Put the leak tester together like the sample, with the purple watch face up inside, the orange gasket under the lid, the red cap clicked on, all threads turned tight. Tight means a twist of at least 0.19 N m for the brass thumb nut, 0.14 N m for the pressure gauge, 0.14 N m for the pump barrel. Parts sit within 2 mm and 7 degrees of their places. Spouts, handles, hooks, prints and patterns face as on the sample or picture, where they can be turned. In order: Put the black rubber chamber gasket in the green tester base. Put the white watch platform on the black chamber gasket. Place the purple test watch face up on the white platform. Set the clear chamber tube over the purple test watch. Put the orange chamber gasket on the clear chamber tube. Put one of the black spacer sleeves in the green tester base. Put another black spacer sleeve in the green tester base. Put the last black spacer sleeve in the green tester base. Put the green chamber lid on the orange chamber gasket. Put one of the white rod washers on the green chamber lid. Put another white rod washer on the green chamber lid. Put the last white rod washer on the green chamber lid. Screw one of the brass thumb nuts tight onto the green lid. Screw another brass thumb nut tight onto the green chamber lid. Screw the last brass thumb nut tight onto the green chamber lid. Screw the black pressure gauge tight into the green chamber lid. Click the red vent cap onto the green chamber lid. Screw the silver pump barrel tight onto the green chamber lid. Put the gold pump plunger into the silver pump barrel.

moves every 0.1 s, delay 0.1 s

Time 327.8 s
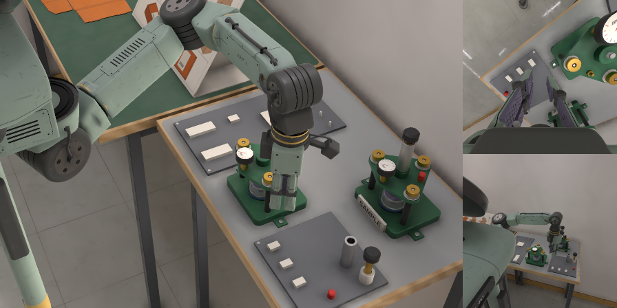C544 R528721450499600501515499599024e485676525

R525522463500503499500e527510467
R525522463500504499500e525511466
R525522464499504499500e523513466
R524522466499503499500e520513467
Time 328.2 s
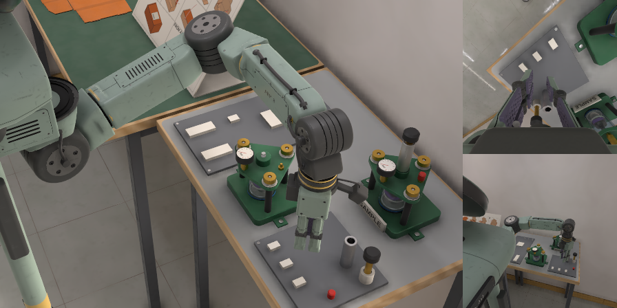C544 R540731432500600501521500598024e496680510

R522522469499503500500e517512469
R515519478500503499500
R509515487
R504508495
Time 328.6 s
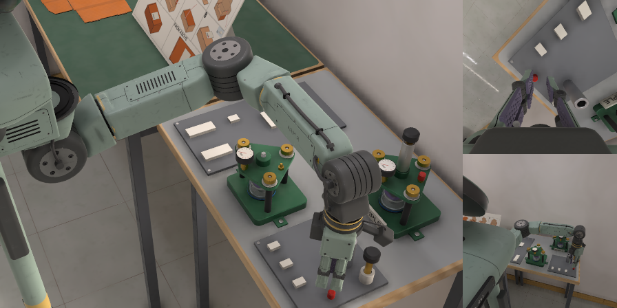C544 R547739422500600501524499597024e502685500

hold
R500501500
hold
R500501500
